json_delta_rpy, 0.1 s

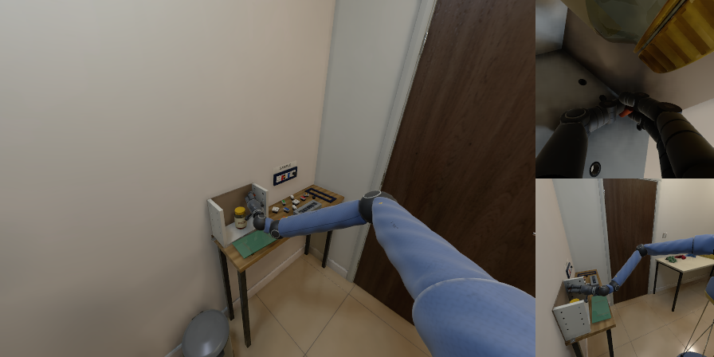R 1098 -200 161, 100 -4 -4, 6 61 79, 0, tips 0 -10 175, 15 0 173, -15 16 179. Base. Camera 146 -30 733, 87 -25 -42, -27 -96 0

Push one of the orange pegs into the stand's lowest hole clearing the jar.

{}
